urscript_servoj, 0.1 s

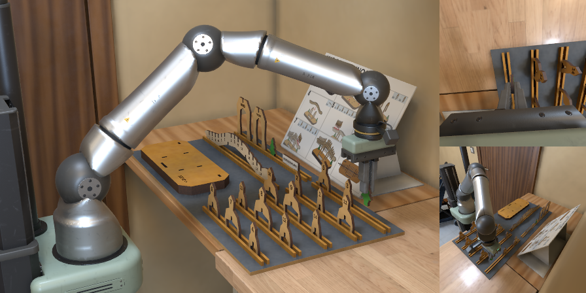R joints 1 43 -35 73 25 71 54, 616 -220 100, 0 1 -100, -100 1 0, 5. Torso joints 513. Base. Camera -283 -1441 750, 38 86 -34, 91 -42 -3
servoj([0.0101, 0.7569, -0.6160, 1.2776, 0.4381, 1.2397, 0.9424])
rq_move(242)
set_torso([0.513])
set_base([0.000, 0.000, 0.0000])

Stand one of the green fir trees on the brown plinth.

servoj([-0.0699, 0.6559, -0.6497, 1.3922, 0.4065, 1.2303, 0.9629])
rq_move(255)
